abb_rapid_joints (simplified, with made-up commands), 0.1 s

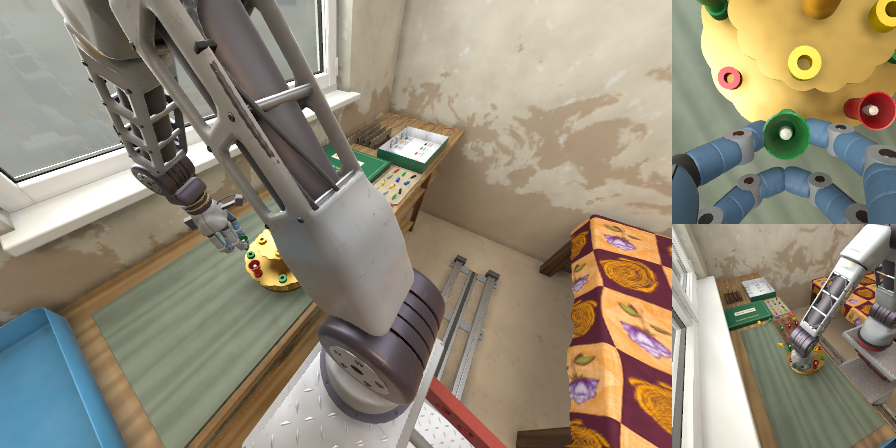R joints -3 29 118 -17 42 -134, 717 -30 142, -13 -20 -97, -87 49 1, 18, tips 18 -15 145, 18 19 146, -18 4 141, -18 -4 141. Torso joints 430. Base. Head -53 45. Camera 252 125 623, 43 -56 -71, -80 -60 0
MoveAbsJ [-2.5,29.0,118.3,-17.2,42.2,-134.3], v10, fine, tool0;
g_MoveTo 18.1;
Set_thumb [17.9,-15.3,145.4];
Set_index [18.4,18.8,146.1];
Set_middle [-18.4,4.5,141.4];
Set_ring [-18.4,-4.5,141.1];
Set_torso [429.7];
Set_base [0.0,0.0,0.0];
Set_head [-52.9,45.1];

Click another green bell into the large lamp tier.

MoveAbsJ [-2.3,29.9,119.2,-17.9,40.4,-133.6], v80, fine, tool0;
g_MoveTo 3.6;
Set_thumb [18.1,22.5,120.5];
Set_index [18.4,-35.1,103.1];
Set_middle [-18.4,-33.5,109.5];
Set_ring [-18.4,33.2,110.3];
Set_base [0.0,0.2,0.0];
